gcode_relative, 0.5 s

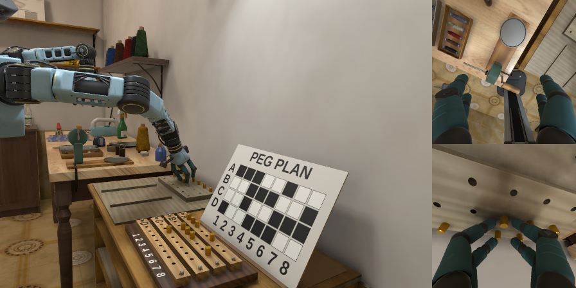R 631 -339 51, 43 -8 -90, 18 98 0, 23, tips 19 -20 131, 19 20 131, -19 19 131, -19 -19 131. L 479 111 340, 0 0 -100, 0 -100 0, 112, tips 19 66 131, 19 -66 131, -19 -66 131, -19 66 131. Base. Camera -326 -1101 383, 83 54 -15, 55 -84 4

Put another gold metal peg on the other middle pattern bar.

T1 G91 G1 X0.0 Y0.0 Z0.0 A0.0 B0.0 C0.0 S6.5
T1 M100 (thumb) 0.0 9.4 0.0
T1 M100 (index) 0.0 -9.8 0.0
T1 M100 (middle) 0.0 -8.6 0.2
T1 M100 (ring) 0.0 8.6 0.2
